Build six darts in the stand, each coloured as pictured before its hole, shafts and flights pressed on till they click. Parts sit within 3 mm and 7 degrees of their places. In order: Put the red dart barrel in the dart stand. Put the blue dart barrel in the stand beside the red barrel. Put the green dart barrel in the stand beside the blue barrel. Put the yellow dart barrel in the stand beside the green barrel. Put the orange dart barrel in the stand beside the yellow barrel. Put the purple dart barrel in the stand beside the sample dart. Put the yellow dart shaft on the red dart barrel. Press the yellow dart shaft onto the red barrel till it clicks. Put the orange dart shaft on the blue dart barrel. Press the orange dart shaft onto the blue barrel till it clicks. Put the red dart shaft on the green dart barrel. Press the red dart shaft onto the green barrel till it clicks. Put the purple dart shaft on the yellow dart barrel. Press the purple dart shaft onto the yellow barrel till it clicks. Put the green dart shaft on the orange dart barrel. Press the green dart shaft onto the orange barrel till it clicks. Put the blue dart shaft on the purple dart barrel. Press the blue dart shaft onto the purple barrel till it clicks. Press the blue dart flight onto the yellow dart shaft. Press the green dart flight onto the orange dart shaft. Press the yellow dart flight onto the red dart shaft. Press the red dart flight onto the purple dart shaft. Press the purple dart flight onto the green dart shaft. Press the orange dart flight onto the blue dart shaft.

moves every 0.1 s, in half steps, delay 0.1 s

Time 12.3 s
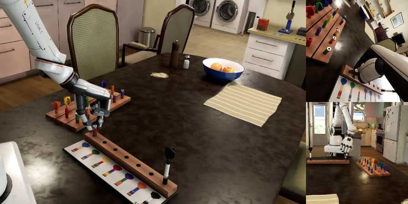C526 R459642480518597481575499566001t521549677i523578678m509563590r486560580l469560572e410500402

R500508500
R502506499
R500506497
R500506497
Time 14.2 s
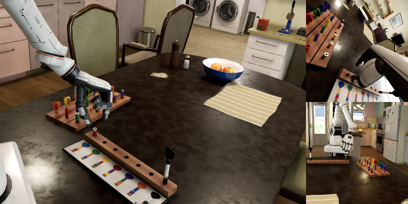C526 R459635486518597482575498566025t521534677i521599678m509561600r486558588l469556580e409499399

R519488600m500500503r500500503l501500502
R520494605500500500500m500500503r500500503l501500502
R520494602m500500503r500500503l500500502
R520494605m500500502l500499502
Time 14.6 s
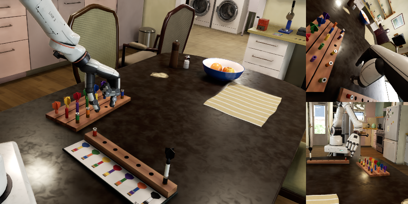C526 R464632508518596480575500566026t521533677i521600678m509562604r486557592l469557583e412504414

R519494603503500500500
R519496603l501499501
R520494602r500500501
R520494605
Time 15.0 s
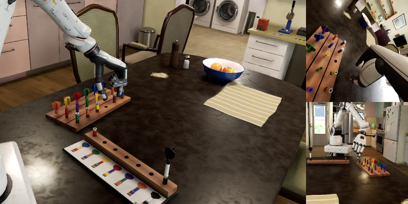C526 R468632531517596480576501566026t521533677i521600678m509562605r486557593l470555585e415513430

R518494606
R519496603
R519496603
R518502593502500499500
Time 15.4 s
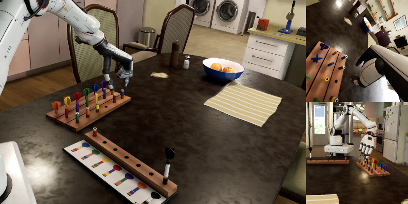C526 R472631554517596479576501565026t521533677i521600678m509562605r486557594l470555585e419528446

R513508579
R511516555
R508520533
R505516514
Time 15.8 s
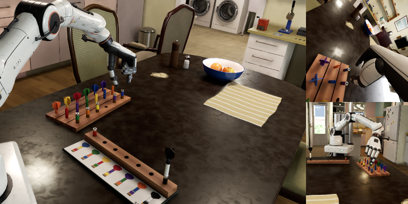C526 R475635570516596479576502565026t521533677i521600678m509562605r486557594l470555585e421546458

R501510504
R500502500
hold
hold
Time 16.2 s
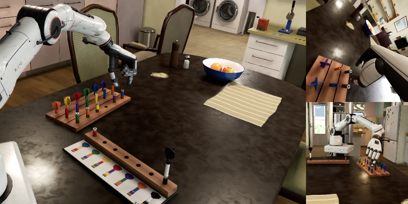C526 R475637571517596480576500566026t521533677i521600678m509562605r486557594l470555585e421550460

hold
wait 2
R500510497501498502500t500506500i500494500
R502524499
R503534497t500506500i500494500
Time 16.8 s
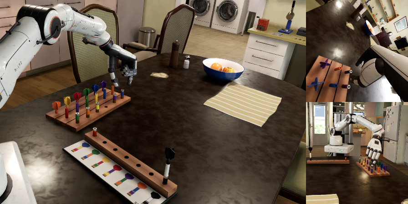C526 R475638572517597480575500566025t521534677i521599678m509562605r486557594l470555585e421550460

R500534497t500505500i500493500
R499526496t500505500i500493500
R499514498t500505500i500493500
R499504498t500505500i501493500
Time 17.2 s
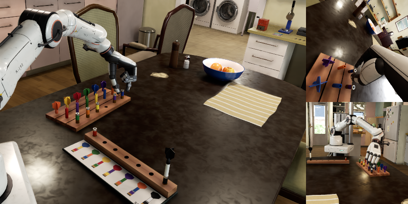C526 R476645571517597480575501566013t521542677i522590679m509562605r486557594l470555585e422553461

Rt500505500i501493500
Rt500505500i501493500
Rt500505500i501493500
Rt500505500i501493500
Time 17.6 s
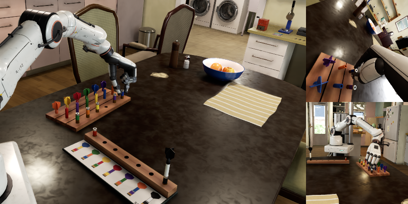C526 R476646572517597481575500566003t521548677i523582679m509562605r486557594l470555585e422553461

Rt500503499i500495498r500500499
Rt501507497i501492496m500500496r500500496l500501497
Rt501509497i501492496m500499495l501500496
Rt501511497i502491497r500500496l501501496
